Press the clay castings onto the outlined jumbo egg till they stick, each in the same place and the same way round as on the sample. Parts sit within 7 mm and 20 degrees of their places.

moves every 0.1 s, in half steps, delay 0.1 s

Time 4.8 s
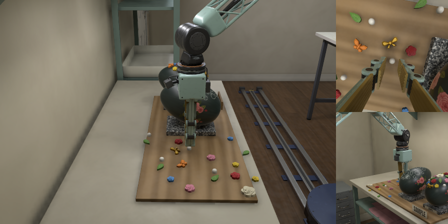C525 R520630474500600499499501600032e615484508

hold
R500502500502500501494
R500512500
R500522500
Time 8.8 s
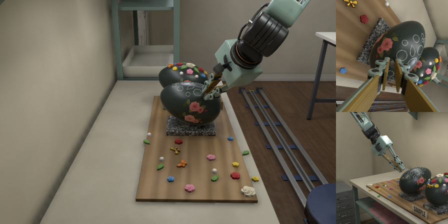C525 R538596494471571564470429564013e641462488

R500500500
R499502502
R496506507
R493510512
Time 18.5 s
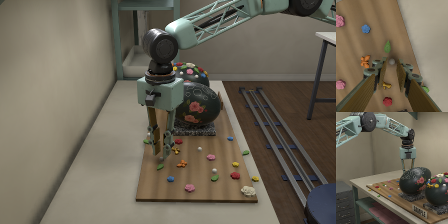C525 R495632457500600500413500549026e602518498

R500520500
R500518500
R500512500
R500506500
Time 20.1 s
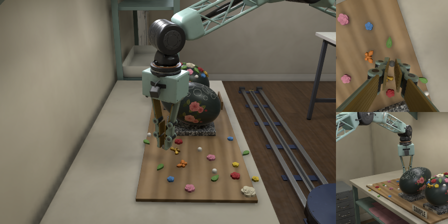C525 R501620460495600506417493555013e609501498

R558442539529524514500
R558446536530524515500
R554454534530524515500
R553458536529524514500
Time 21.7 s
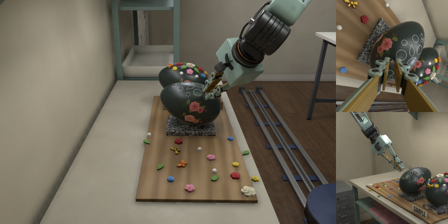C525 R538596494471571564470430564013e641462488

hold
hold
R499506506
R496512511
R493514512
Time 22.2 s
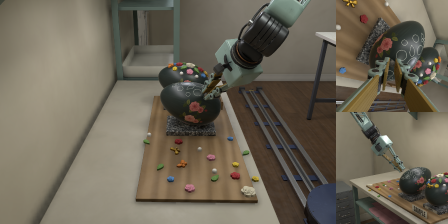C525 R538597495471571564470430564013e640462489

R495510509
R497506505
R498504503499500502500
R499504506
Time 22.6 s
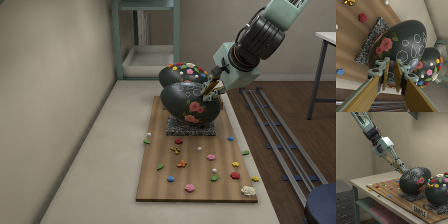C525 R537599497471571564470430564013e639463489

R498506508
hold
hold
hold
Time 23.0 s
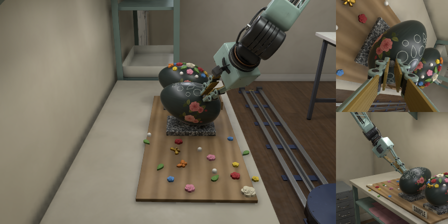C525 R537599497470571564470430564013e639463489

hold
hold
R498506508501500498510
R498506508500500500505
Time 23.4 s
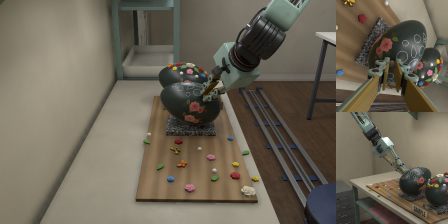C525 R537599497470571564470430564013e639463489

hold
hold
hold
hold
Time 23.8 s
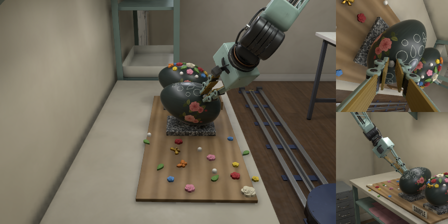C525 R537599497470571564470429564019e639463490

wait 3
R499500497
R501496494501500498505
hold
R502496497
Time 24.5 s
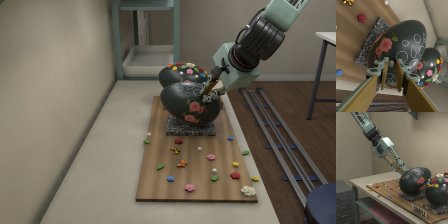C525 R537599497470571564470429564019e639463489

hold
hold
hold
hold
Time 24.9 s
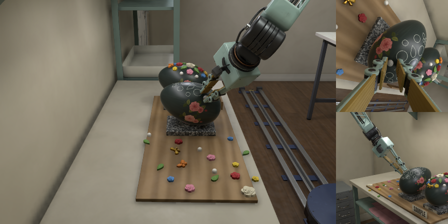C525 R537599496470571564470429564024e639463489

hold
R500500500500500500487
hold
hold
R500500500500500500496
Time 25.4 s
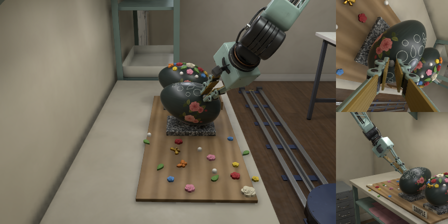C525 R537599496470571564470429564013e640463489

hold
R500500500500500500496
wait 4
R503494495
R507482483
R516478465496500500500
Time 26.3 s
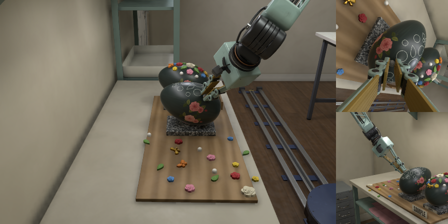C525 R538597495470571564470429564013e641462489

R523484449489502496500
R524506442483502490500
R521534448473500487500
R516552456465500484500
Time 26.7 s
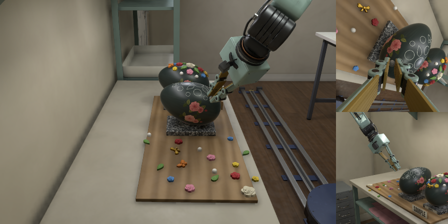C525 R543598483474579556467439572013e643460487

R515552467462500482500
R511550469460500481500
R509552473462500482500
R509554477462500482500
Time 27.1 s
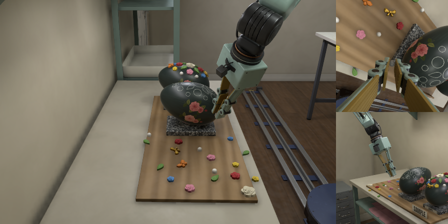C525 R545609477485593535461462584013e640460493

R508558479461500484500
R506564482461500484500
R505574484463500483500
R504578489469500486500
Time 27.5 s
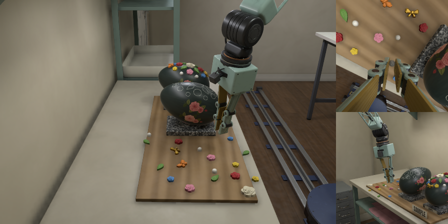C525 R547623472496599511458489590013e633463501

R500570496477500491500
R500554500
R499540502
R502522501497500501500
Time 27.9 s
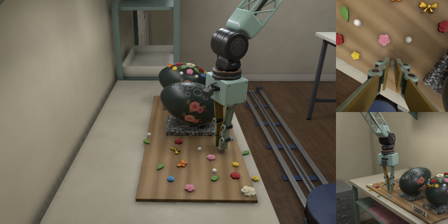C525 R547635471500600501458500591013e626469504

R502510501
R500504500500500500513
R500504500
hold
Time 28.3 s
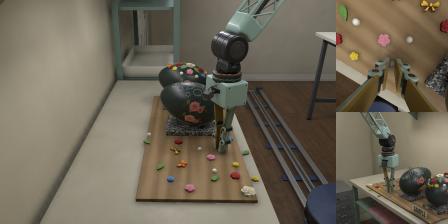C525 R547636471500600500458500591019e626470504

hold
hold
hold
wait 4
R500482500
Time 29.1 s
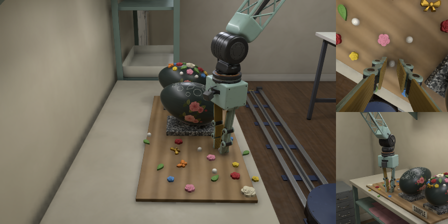C525 R547636471500600500458500591027e626470504

R495462501
R472446504
R445448507500498500500
R419458515
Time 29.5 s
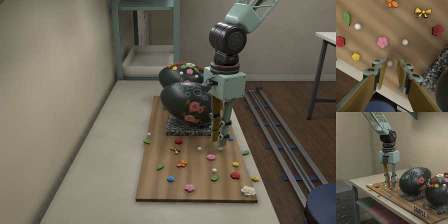C525 R541627472499600500457500590027e627467506

R403470524500496500500
R392482530500496500500
R392488534500496500500
R394492540499494502500
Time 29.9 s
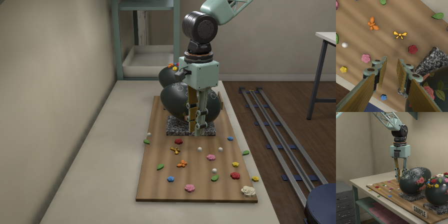C525 R520621478501600500455500589027e617479511

R398498545500494504500
R398502547500494504500
R401504551
R403514555500496504500
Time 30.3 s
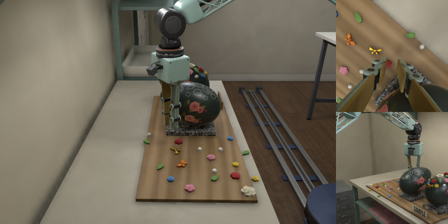C525 R498620488502600500451501587027e605496517

R413520554500496504500
R431532543
R451540532
R476538518
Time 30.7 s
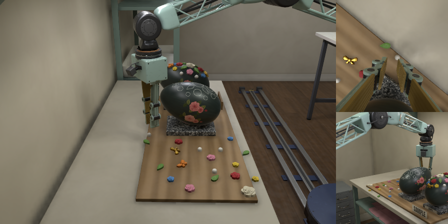C525 R484626498502600499450501586027e596516522

R492530507
R497514501
R498504499501498503500
R500502500
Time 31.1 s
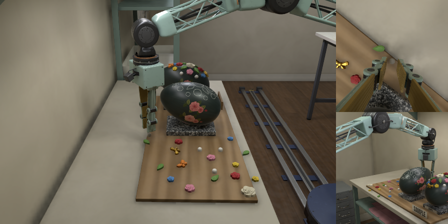C525 R483630499500600500449500586027e595518522

hold
R500502500
R500510500
R500520500
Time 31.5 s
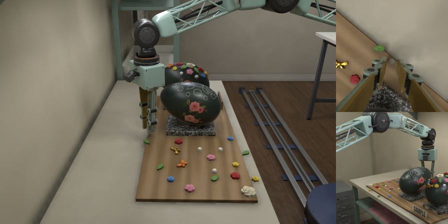C525 R483631499500600500449500586027e595518522

R500526500
R500524500
R500516500
R500510500
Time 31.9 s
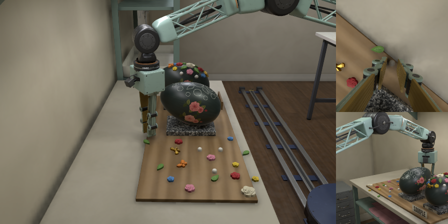C525 R483636499500600500449500586027e594520522

R500504500
R500502500500500500484
hold
hold
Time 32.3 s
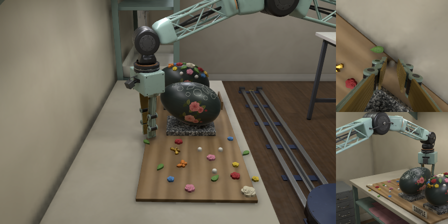C525 R483636499500600500449500586025e594520522

hold
hold
R500500500500500500495
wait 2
R500496500
R500480500
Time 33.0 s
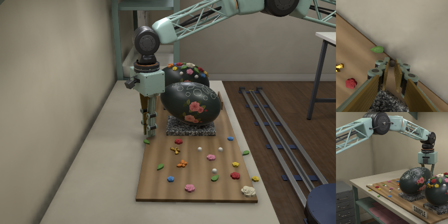C525 R483636499500600500449500586013e594520522

R502460497502500501500
R516438484505502503500
R533426468513502505500
R551422456523502509500
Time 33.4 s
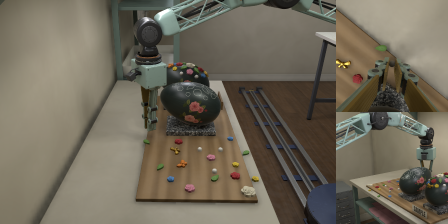C525 R486624495497600503450496586013e599508519

R567430449528504512500
R579436451534504513500
R586436460538504515500
R587442470538506515500
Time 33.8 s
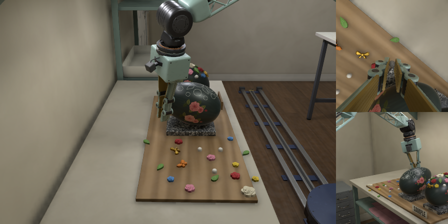C525 R502610485486596524454472584013e616484504

R589444478538506515500
R593448492538506515500
R596450503538506515500
R597456517536506514500
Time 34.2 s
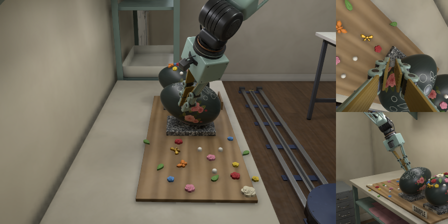C525 R521599483475584547462446575013e633469492

R591462530532508512500
R573478542525506508500
R551494548519506504500
R525510540512506500500
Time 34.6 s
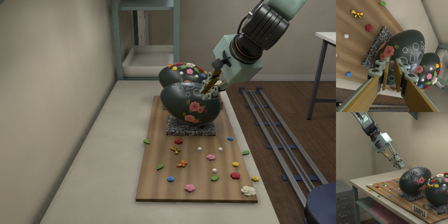C525 R538594491469572562469431566013e643460488

R504516525
R496512514
R497506505
hold
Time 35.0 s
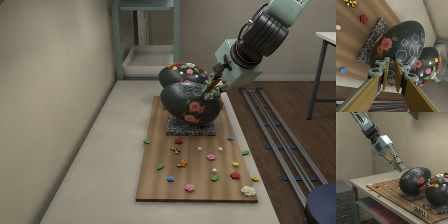C525 R538596494471571564470430564013e641462488

hold
R499506506
R496512511
R495514513
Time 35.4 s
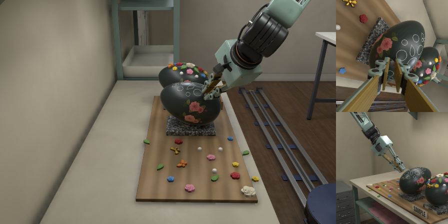C525 R537598496471571564470430564013e640462489

R495510509
R497506505
R498504503
R499504506
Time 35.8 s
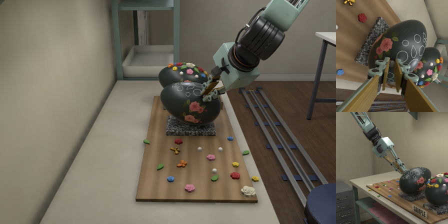C525 R537599497471571564470430564013e639463489

R498506508
R496508507
R496508507500500500500
hold
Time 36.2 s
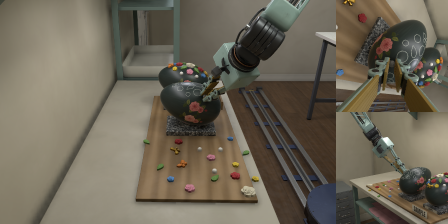C525 R537599497471571564470429564014e639463489

hold
hold
R496508507500500500510
R498508508500500500505
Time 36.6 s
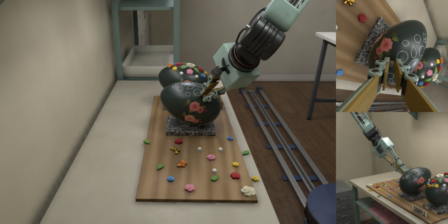C525 R537599497470571564470429564014e639463489

hold
hold
hold
hold
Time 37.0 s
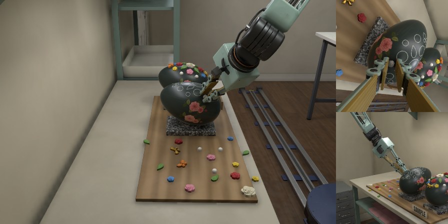C525 R537599497470571564470429564019e639463489

hold
hold
R498504503
R500500500
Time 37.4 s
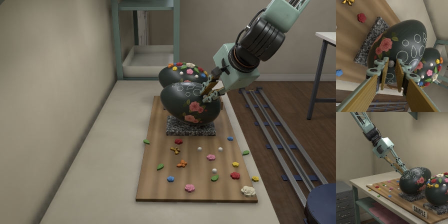C525 R537599497470571564470429564019e639463489

R502496497500500500505
R503494495
hold
hold
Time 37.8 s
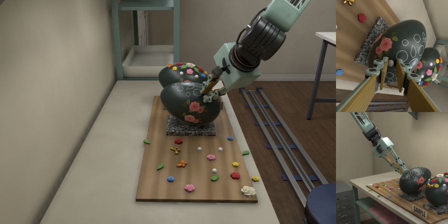C525 R537599497470570564470429564024e640463489

hold
hold
hold
hold
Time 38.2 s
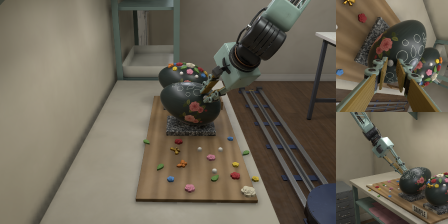C525 R537599497470571564470429564024e640463489

hold
R500500500500500500487
hold
hold
hold
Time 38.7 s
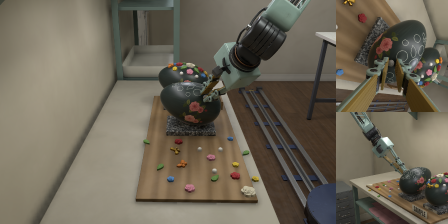C525 R537599497470571564470429564014e640463489

R500500500500500500496
R500500500500500500496
R500500500500500500505
hold
R502492492
R508480482
R502474464497502498500
R481480449491502495500
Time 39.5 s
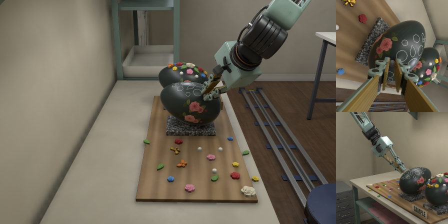C525 R538595492470571563470430565013e641461488

R452504447483500490500
R428532453475500488500
R414550464466498487500
R412554472461498487500
